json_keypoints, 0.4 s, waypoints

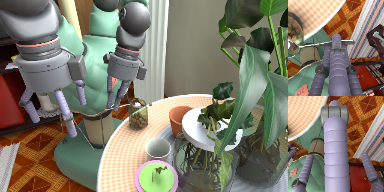R 338 -440 192, 0 0 -100, 0 -100 0, 102. L 342 -274 120, -19 -31 -93, 0 -95 32, 14. Camera 629 -642 451, -38 74 -55, 90 43 -3
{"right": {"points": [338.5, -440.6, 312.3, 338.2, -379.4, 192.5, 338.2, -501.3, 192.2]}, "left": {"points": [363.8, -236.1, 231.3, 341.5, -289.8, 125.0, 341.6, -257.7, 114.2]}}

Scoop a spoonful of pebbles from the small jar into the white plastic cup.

{"right": {"points": [338.5, -440.4, 312.3, 338.4, -379.2, 192.4, 338.4, -501.2, 192.3]}, "left": {"points": [361.4, -239.6, 235.6, 340.5, -285.9, 126.4, 340.6, -266.9, 120.2]}}
